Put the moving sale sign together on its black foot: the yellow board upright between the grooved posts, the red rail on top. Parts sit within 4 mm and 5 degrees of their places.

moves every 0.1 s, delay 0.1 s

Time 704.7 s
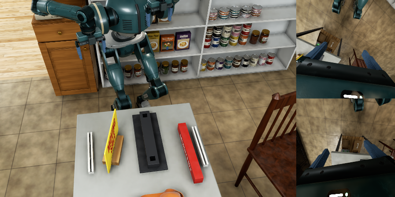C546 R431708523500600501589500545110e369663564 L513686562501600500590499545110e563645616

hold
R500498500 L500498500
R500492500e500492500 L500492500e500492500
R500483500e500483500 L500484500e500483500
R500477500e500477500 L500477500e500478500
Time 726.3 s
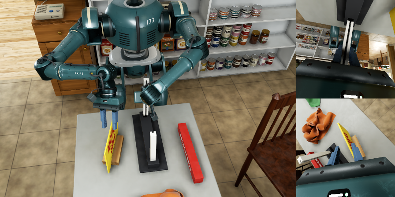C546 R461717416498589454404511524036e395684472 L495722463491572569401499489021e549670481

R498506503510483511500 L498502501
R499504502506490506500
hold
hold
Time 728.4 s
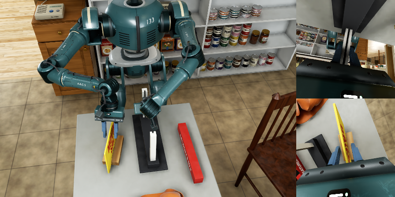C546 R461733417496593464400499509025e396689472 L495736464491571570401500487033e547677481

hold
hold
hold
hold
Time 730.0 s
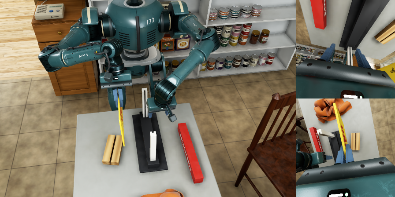C546 R477688424508592461401502487004e407668468 L514727439493598520403497478064e564659486

R545464513500497501500e539463499 L545511453479499496500
R547471512500499501500e542466502 L542514452481500495500
R542486509501501502500e541474503 L538517451484500495500
R532497506501502502500e533484503 L536519450485501496500
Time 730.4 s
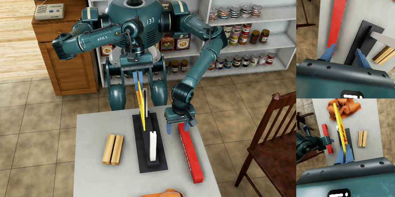C546 R496676429506592462401500485004e425653468 L532732419499600492403497478064e568662487

R518503503501502502500 L532523450485503496500
L528525452486504495500
L520526461487504496500
L513525473489504497500
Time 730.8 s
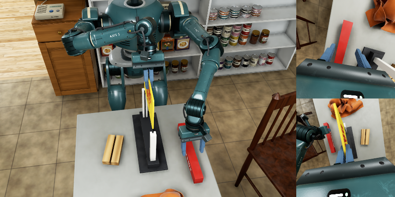C546 R500676430504593462401498487004e430652469 L544742399504596472401499483064e565672484

L507516486493502498500
L502507495
L499501499
hold
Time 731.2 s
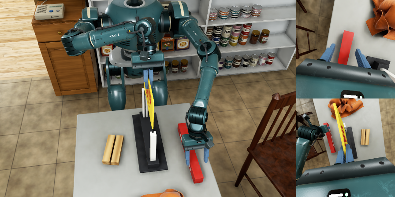C546 R500676430504593462401499486004e430652469 L546746395505594466401499485064e564676484

hold
R501503500
R501507500500499499500
R500511500
R499512500
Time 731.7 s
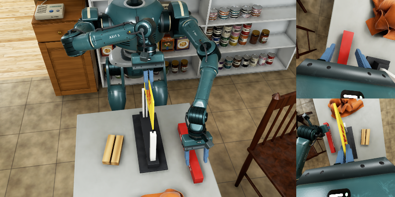C546 R500679430505593462401499486004e429654468 L546746395505594466401499485064e564676484

R500514500
R501513500
R500508500
R500503500
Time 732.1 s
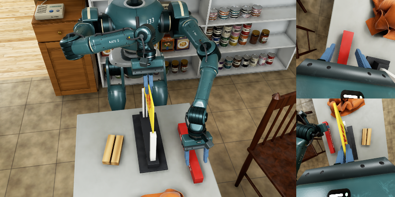C546 R500684430505593462401499485004e428657467 L546746395505594466401499485064e564676484

hold
R500500500
R500499500
R500492500
R500485500
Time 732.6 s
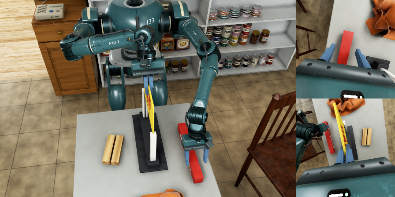C546 R500684430505593462401499486004e428656467 L546746395505594466401499485064e564676484

R500482501
R500483501
R500489500
hold
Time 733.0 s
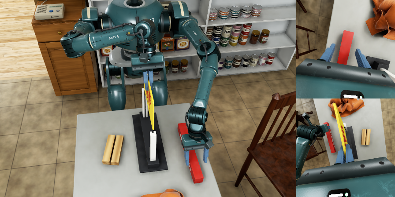C546 R500677430505593462401499486004e430653469 L546746395505594466401499485064e564676484

hold
hold
R500503501500501500500
R500507501501501501500
R500511501
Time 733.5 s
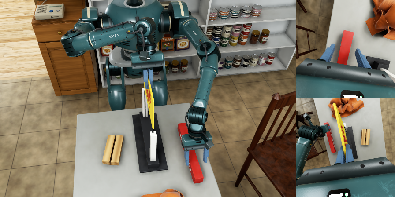C546 R500677430505593462401499486004e430653468 L546746395505594466401499485064e564676484

R500513500
R500514500
R500513500
R500508500
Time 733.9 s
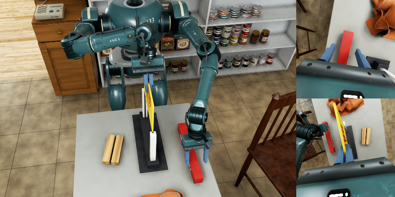C546 R500683431504593463401499486004e429656467 L546746395505594466401499485064e564676484

R500503500
hold
hold
R500492500
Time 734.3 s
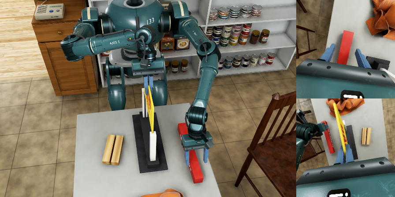C546 R500684431504593463401499486004e429657467 L546746395505594466401499485064e564676484

R500485500e502489503
R500482501
R500483501
R500489500
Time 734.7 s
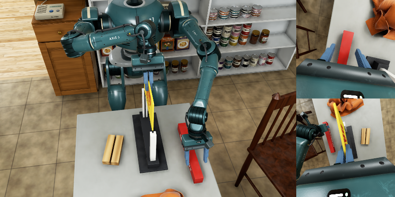C546 R500678431504593463401499486004e430653469 L546746395505594466401499485064e564675484

hold
hold
hold
R500504500499500500500
R500508500499500499500
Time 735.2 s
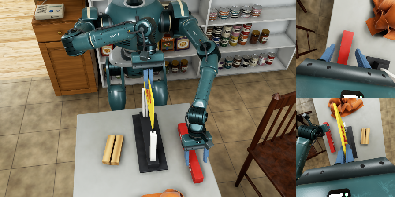C546 R500677431504593463401499486004e430652469 L546746395505594466401499485064e564675484

R500511499
R500513500500500500500
R500514500
R500513500
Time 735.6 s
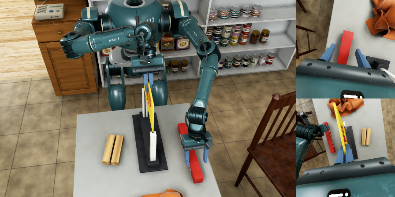C546 R500682430504592462401499486004e428655468 L546746395505594466401499485064e564675484

R500509500
hold
hold
hold
R500513500 L500508500
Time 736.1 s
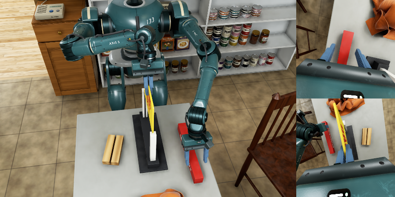C546 R500685431504593462401499486004e428657467 L546746395505594466401499485064e564675484

R500528500 L499517500500501500500
R500542500 L499524500
R500548500e492522496 L499524500
R500552500e494524496 L500522500
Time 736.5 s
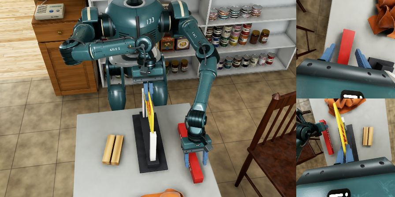C546 R500698431504592462401499486004e425665465 L546754395504594467401499485064e562681483

R500550500e494524497 L500517500
R500544500 L500509500
R500535500 L500504500
R500527500
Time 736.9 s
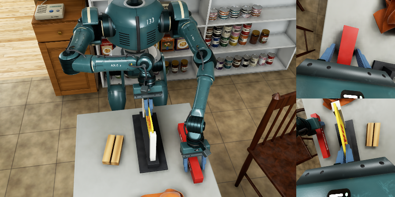C546 R500718431504592462401499486004e424674464 L546760395504594466401499486064e561684483

R500520500
R500511500
hold
hold
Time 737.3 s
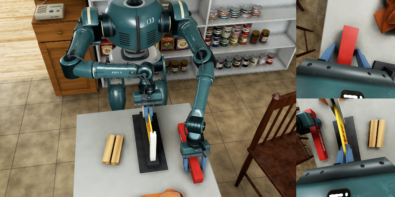C546 R500725431505593463401499486004e423677464 L546760395504594466401499486064e561684483

R500502500499500500536 L500500500500500500460
L500500500500500500460
L500500500500500500460
L500499500500500500460
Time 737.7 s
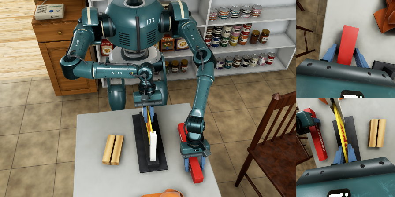C546 R500726431504593463401499486022e423677464 L546760395504594466401499486047e561684483

L500499500500500500460
L500500500500500500490
R500498500 L500498500500500500490
R500487500 L500487501500500500490
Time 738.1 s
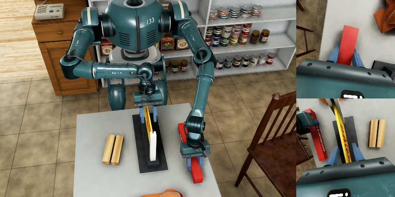C546 R500725431505592462401499486040e423677464 L546760395504594466401499486036e561684483

R499473501 L499474502
R493462503 L496462506
R484460506 L491454510e510463503
R468469511 L486449513501501500500
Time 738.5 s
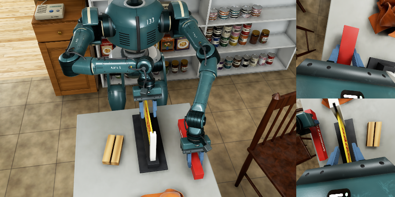C546 R498713431505592462401499486040e421670465 L545748397504594466401499486036e565672484

R454480515 L481448515
R446489517e449494514 L477450516
R445494518 L474451516
R446495518 L470453515
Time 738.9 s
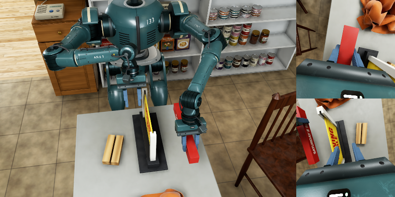C546 R479705437505592462401499486040e400668470 L536726403504594466401500486036e567657488

R449496517501500501500 L466455514
R456496514 L462459514
R465496511500499501500 L459463514
R480497506 L456469512501501500500
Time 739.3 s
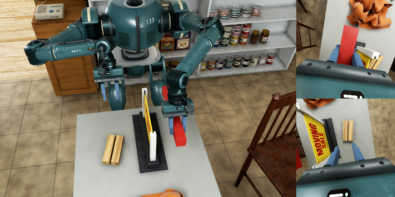C546 R458703443505593462401499486040e383669479 L521708409505594466401500486036e560647490

L455476510
R500501500 L462492507
L471505504
L484507502
